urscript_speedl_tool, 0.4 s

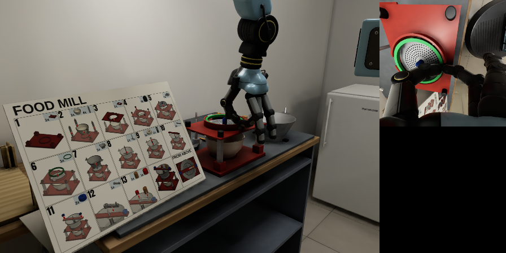R 153 247 841, -10 99 12, 67 16 -72, 0, tips 0 -14 158, 30 100 174, 0 9 162, -30 100 173. Base. Camera 393, 0 29 96, 100 0 0

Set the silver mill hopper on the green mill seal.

speedl(in_tool([0.000, 0.005, 0.023, 0.00, 0.00, 0.00]), a=5)
rq_move(255)
set_thumb([0.000, 0.000, 0.000])
set_index([0.000, 0.000, 0.000])
set_middle([0.000, 0.000, 0.000])
set_ring([0.000, 0.000, 0.000])
set_base([0.000, 0.000, 0.000])
